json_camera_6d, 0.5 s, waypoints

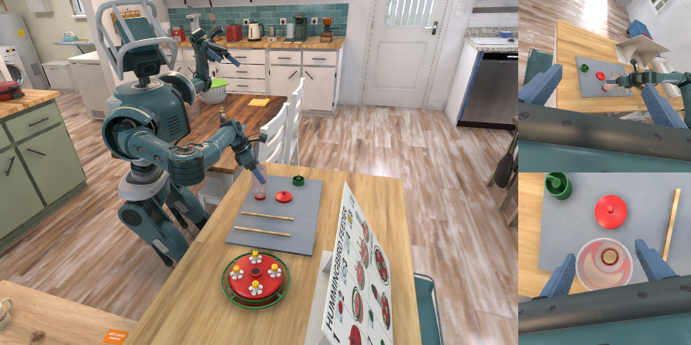R 7 6 1137, 49 72 49, 9 52 -85, 80. L -128 -463 1285, 67 64 -36, -57 13 -81, 110. Base. Camera 718, -4 -85 -53
{"right": {"position": [0.007, 0.006, 1.137], "rotation": [0.866, -0.464, -0.187, 0.093, 0.516, -0.852], "gripper": 0.080}, "left": {"position": [-0.128, -0.463, 1.285], "rotation": [0.477, -0.754, -0.452, -0.566, 0.131, -0.814], "gripper": 0.110}, "base": [0.000, 0.000, 0.000]}

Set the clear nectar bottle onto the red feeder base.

{"right": {"position": [0.007, 0.006, 1.136], "rotation": [0.866, -0.465, -0.187, 0.093, 0.515, -0.852], "gripper": 0.036}, "left": {"position": [-0.129, -0.463, 1.285], "rotation": [0.477, -0.754, -0.452, -0.566, 0.131, -0.814], "gripper": 0.110}, "base": [0.000, 0.000, 0.000]}
